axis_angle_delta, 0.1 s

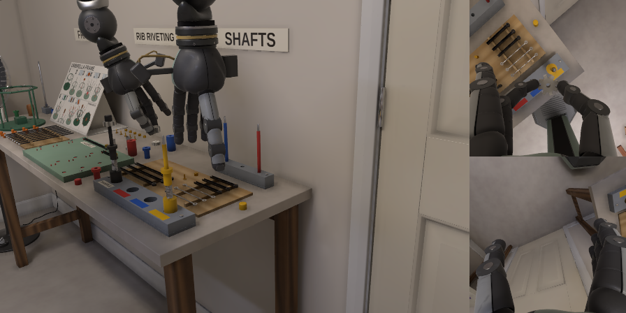R 483 -373 274, 0 0 -100, 0 100 0, 126, tips 0 -75 145, 23 74 147, 0 74 147, -23 74 147. L 451 -45 236, 36 -13 -92, -36 -93 -1, 26, tips 0 24 145, 23 -86 142, 0 -20 146, -23 -84 142. Base. Camera 325 -989 465, 30 90 -32, 94 -33 -4

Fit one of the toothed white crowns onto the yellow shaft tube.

right position: 0.0 -0.1 0.0; rotation: 0.07 -1.00 -0.01 0.1
left position: 0.2 -0.2 0.0; gripper: 1.1; thumb: 0.0 -0.6 -0.1; index: 0.0 -0.4 -0.3; middle: 0.0 0.8 -0.2; ring: 0.0 0.0 0.0
base: 0.0 0.0 0.0
